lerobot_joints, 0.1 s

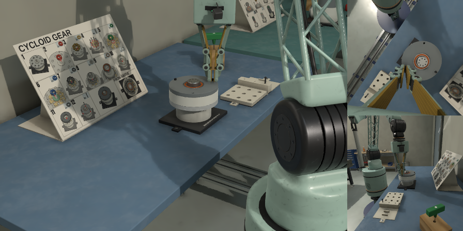R joints 111 22 121 0 37 -160, -188 -561 139, 0 0 -100, 75 -67 0, 6. Torso joints 31. Base. Camera 691 471 653, -52 -73 -44, -81 58 -2
{"j1.pos": 111.3, "j2.pos": 21.8, "j3.pos": 121.2, "j4.pos": 0.4, "j5.pos": 37.1, "j6.pos": -160.0, "grip.pos": 3, "t1.pos": 31.4, "forward.pos": 0.0, "left.pos": 0.0, "turn_left.pos": 0.0}

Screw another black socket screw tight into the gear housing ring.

{"j1.pos": 111.1, "j2.pos": 21.9, "j3.pos": 121.1, "j4.pos": -0.3, "j5.pos": 37.2, "j6.pos": -139.7, "grip.pos": 0, "t1.pos": 31.4, "forward.pos": 0.1, "left.pos": -0.1, "turn_left.pos": 0.0}
